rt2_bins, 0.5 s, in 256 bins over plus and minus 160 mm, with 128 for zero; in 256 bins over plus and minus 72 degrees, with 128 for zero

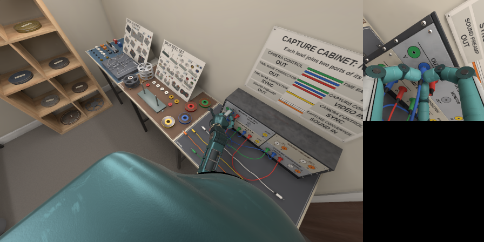R 603 145 1003, 98 -7 -17, 2 -87 49, 8, tips 0 -13 135, 7 4 135, -13 8 133. Base. Camera 78 48 1614, 40 37 -84, 68 -73 0

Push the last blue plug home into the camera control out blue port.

0 130 128 128 128 128 128 246 128 130 128 127 128 128 130 127 128 128 128 128
